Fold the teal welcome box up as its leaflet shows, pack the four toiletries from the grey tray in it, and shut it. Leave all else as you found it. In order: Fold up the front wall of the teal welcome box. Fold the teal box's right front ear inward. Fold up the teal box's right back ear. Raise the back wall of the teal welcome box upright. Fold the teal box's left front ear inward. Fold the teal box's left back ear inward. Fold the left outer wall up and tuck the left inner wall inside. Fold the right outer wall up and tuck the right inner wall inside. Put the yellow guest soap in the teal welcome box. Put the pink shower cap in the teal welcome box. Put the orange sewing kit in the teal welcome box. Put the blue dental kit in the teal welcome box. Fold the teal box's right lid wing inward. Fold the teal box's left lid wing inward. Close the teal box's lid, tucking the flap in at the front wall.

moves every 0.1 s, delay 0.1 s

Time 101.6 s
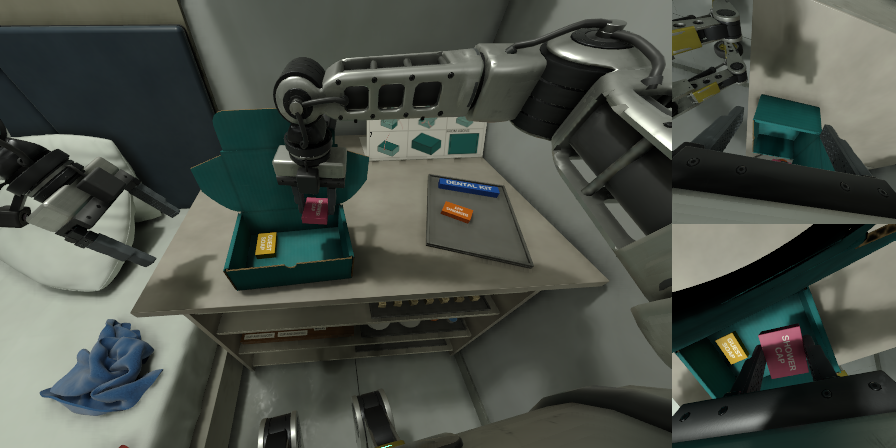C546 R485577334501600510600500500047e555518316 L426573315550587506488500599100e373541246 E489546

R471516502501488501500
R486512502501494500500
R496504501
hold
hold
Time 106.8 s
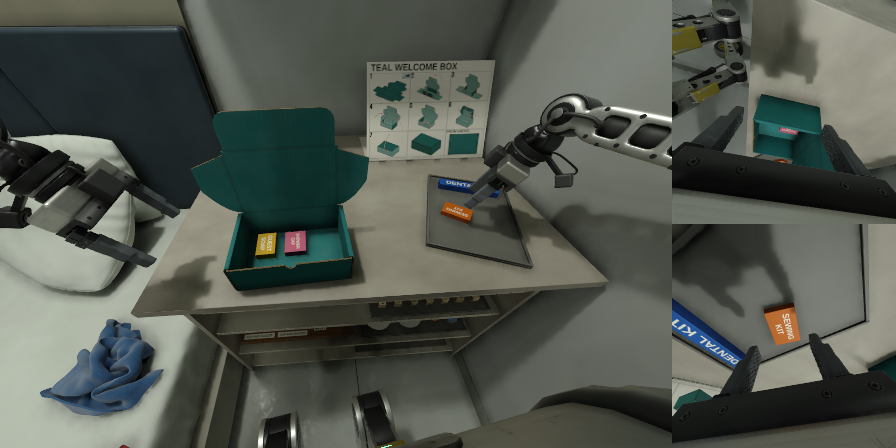C546 R583588356471594518446500416063e619530277 L426573315550587506488500599100e373541246 E489546

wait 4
R499500500
hold
hold
hold
R499516499500500500497
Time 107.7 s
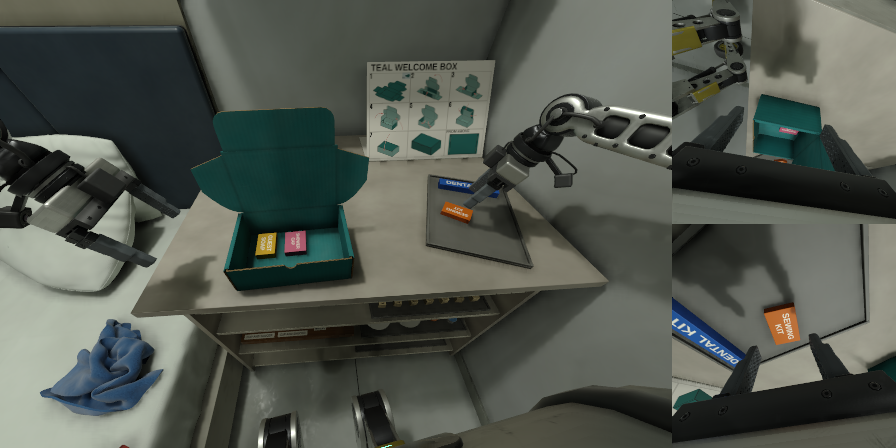C546 R583588356471594518446500416063e618530277 L426573315550587506488500599100e373541246 E489546

R499531499
R500534499500501500497e499503503
R500526500
R499514500501500500497
hold
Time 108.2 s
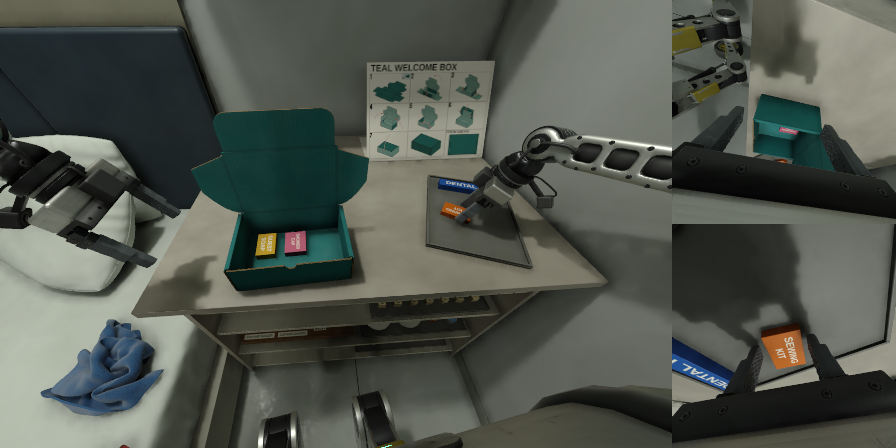C546 R582602356471594519445500416055e618533279 L426574315550587506488500599100e373541245 E489546

R500500500
R500500500500500500497
R500500500
R500500500500500500497
hold
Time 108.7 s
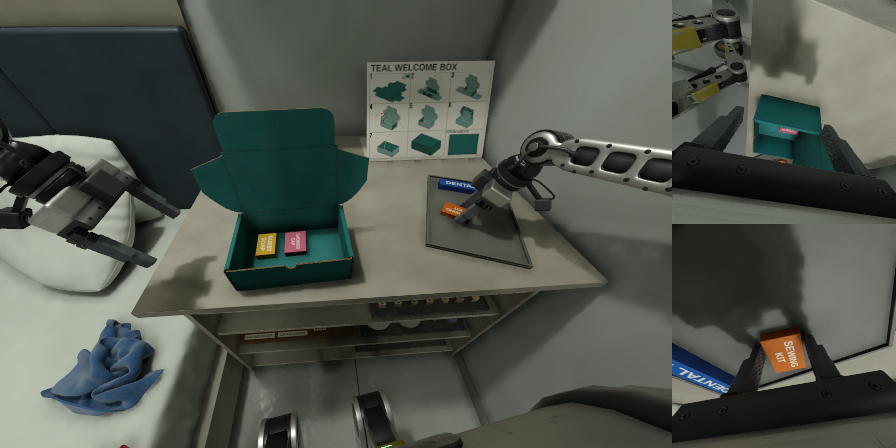C546 R582602356471594519445500416049e618533279 L426574315550587506488500599100e373541246 E489546

R500500500500500500497
hold
R500500500500500500497
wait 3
R500482500
R498465499500501500500
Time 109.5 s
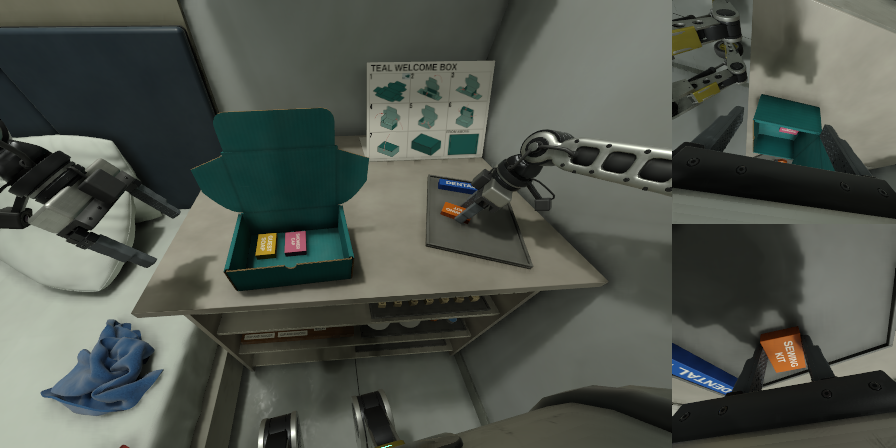C546 R582601356471594519445500416044e618532278 L426574315550587506488500599100e373541245 E489546

R487455495500504500500
R474456489500507500500
R458468483500512500500
R447484479500515500500
R443492477499517500500
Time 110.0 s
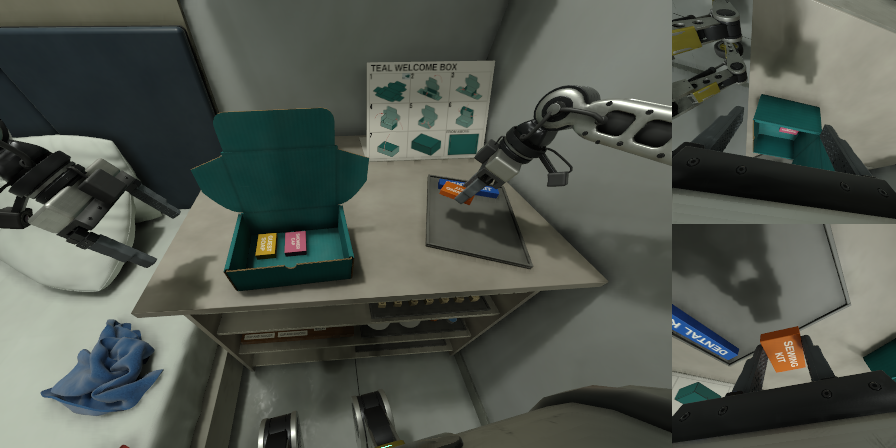C546 R568581351474594523434501425044e619529277 L426574315550587506488500599100e373541246 E489546

R442493477499517500500e489492518
R441493477500517500500e484489525
R441493477500517500500e478489531
R441494478499518501500e469488537
R441495480500518501500
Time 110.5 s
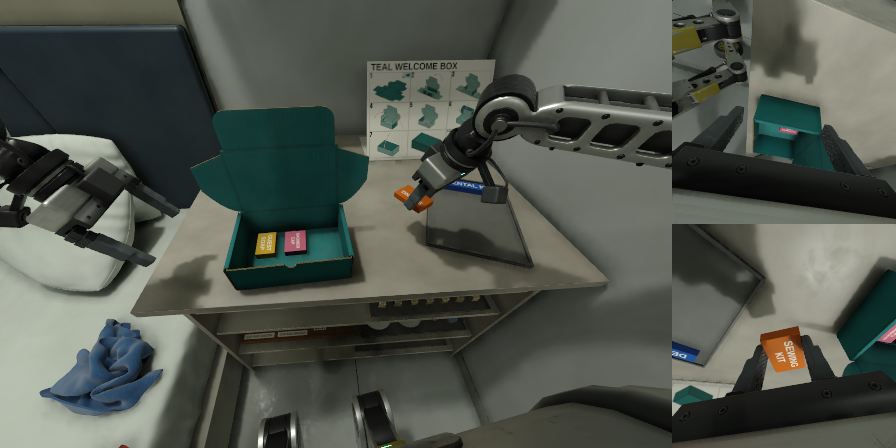C546 R537577339483594530415501448044e608523292 L426573315550587506488500599100e373541246 E489546

R439496484500518500500
R438498488500518501500
R437500495500517501500
R440502500500516501500e431494528
R452510501499513501500e445499518
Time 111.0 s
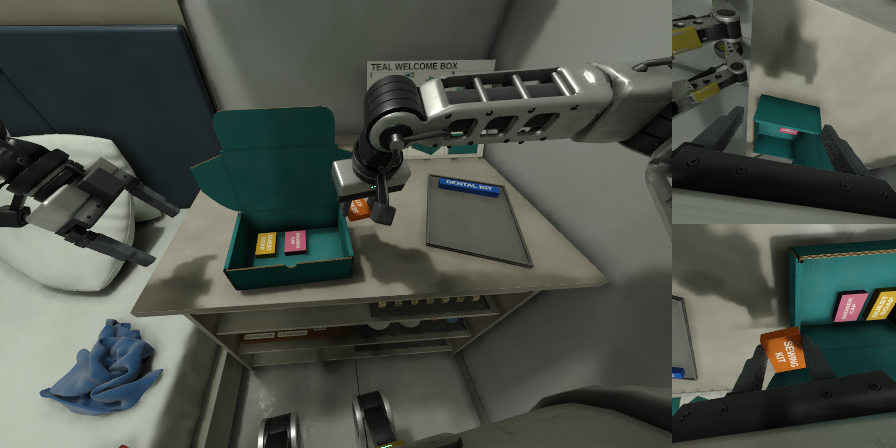C546 R504576333493594534403500478044e576518312 L426573315550587506488500599100e373541246 E489546

R469517501500509501500
R485513501500504500500
R495504501
hold
hold
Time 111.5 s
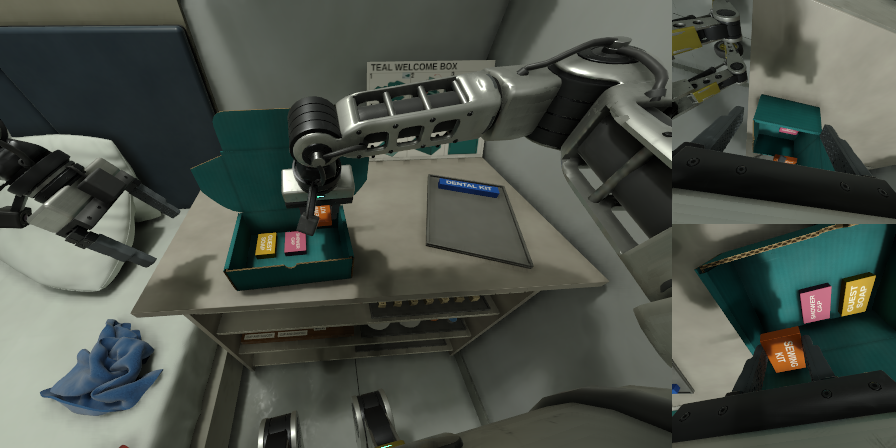C546 R492581334496594534401500489044e565520315 L426573315550587506488500599100e373541246 E489546

hold
hold
R501500500
hold
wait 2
R500515500
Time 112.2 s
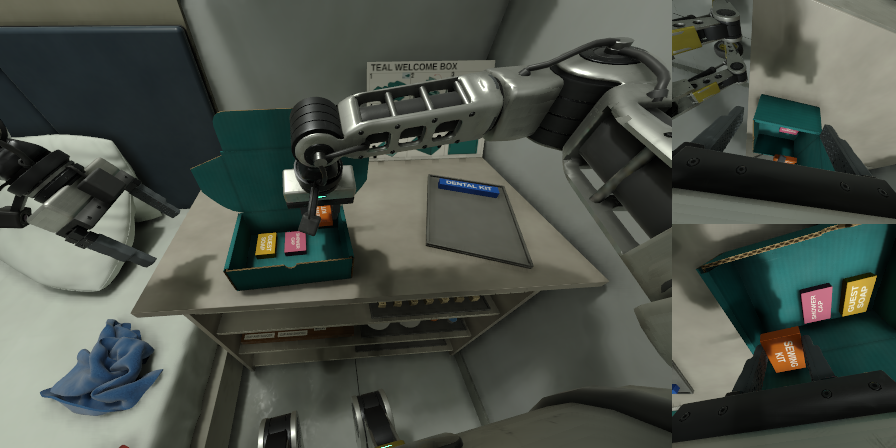C546 R492581334496594534401500488044e566520315 L426573315550587506488500599100e373541246 E489546

R500530500
R500541500
R500542501
R500533500
R500519500
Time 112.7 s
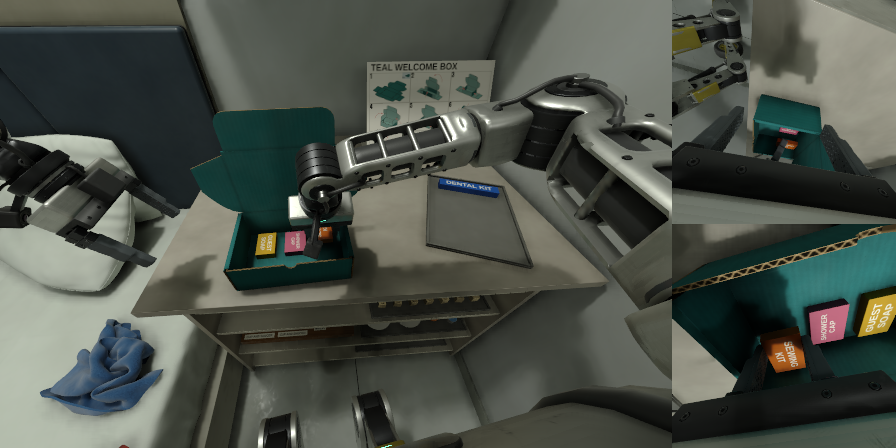C546 R492598334496594534401500488044e564530316 L426573315550587506488500599100e373541246 E489546

R500508500
hold
hold
hold
R500500500500501500506
hold
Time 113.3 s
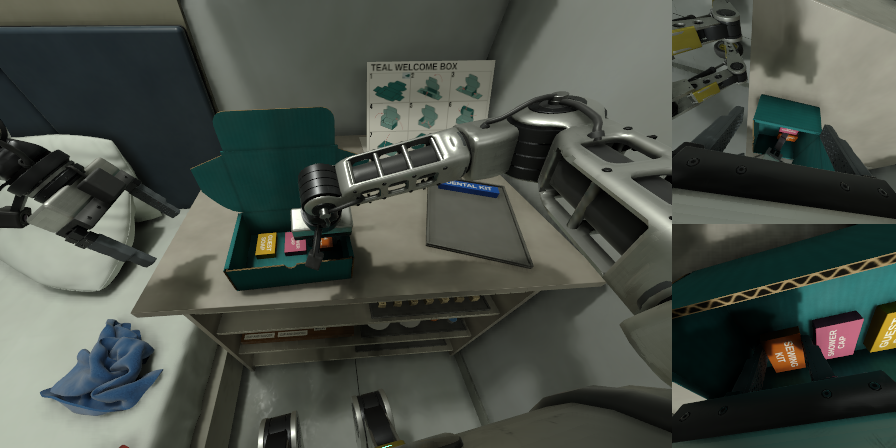C546 R492602334496594534401500489044e564532316 L426573315550587506488500599100e373541246 E489546

R500500500500500500500
hold
R500493499
R500480499e502486500 Le500501500
R500466500e503478499
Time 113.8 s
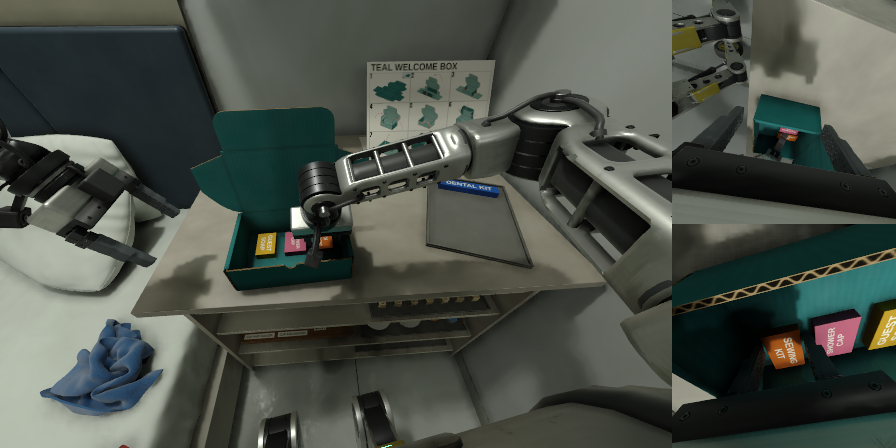C546 R492598334496594534401500489050e564529316 L426573315550587506488500599100e373541246 E489546

R501456501
R510456499499497500500
R526463498498492499500
R543475499496487497500
R555488501495484496500
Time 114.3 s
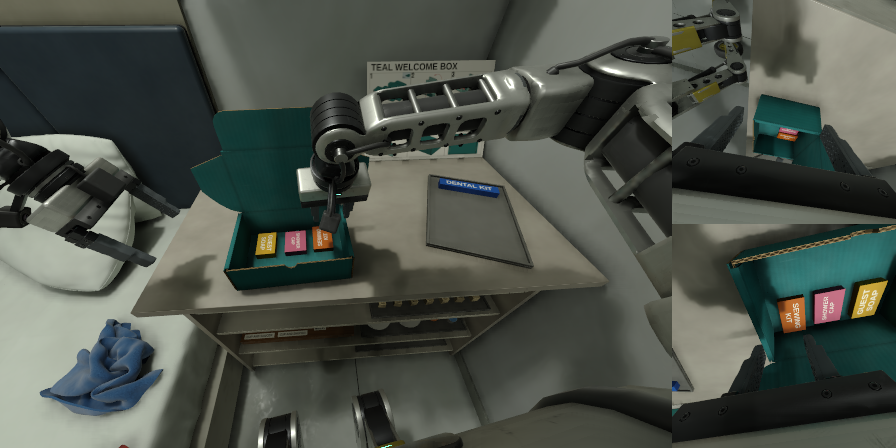C546 R503578333494595531402501478050e577519312 L426573315550586506488500599100e373541246 E489546

R560496506495482496500
R560500514496482496500
R558501522496482496500e542505472
R556502528497482495500e531503476
R554501532498483495500
